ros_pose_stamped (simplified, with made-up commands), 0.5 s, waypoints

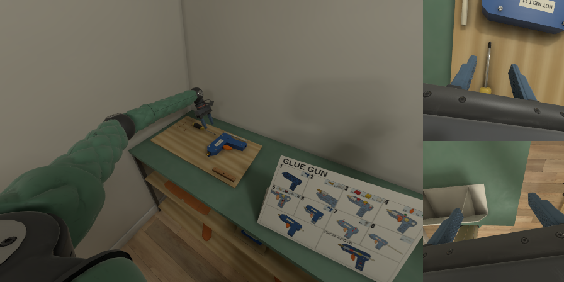R 645 -560 1168, 0 0 -100, 0 -100 0, 110. L 953 342 882, -15 -44 -89, -93 36 -2, 54. Base. Head 20 40. Camera 143 27 1480, 71 26 -65, 34 -94 0
right_pose: {position: {x: 0.6449, y: -0.5600, z: 1.1678}, orientation: {x: -1.000, y: 0.000, z: 0.001, w: 0.001}}
right_gripper: {position: 0.1100}
left_pose: {position: {x: 0.9526, y: 0.3418, z: 0.8818}, orientation: {x: 0.548, y: -0.801, z: 0.143, w: 0.191}}
left_gripper: {position: 0.0545}
base: {forward: 0.0000, left: 0.0000, turn_left: 0.000}
head: {pan: 0.347, tilt: 0.699}

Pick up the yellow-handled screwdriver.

right_pose: {position: {x: 0.6451, y: -0.5603, z: 1.1673}, orientation: {x: -1.000, y: 0.000, z: 0.001, w: 0.000}}
left_pose: {position: {x: 0.9867, y: 0.4361, z: 0.8777}, orientation: {x: 0.573, y: -0.753, z: 0.195, w: 0.260}}
left_gripper: {position: 0.0595}
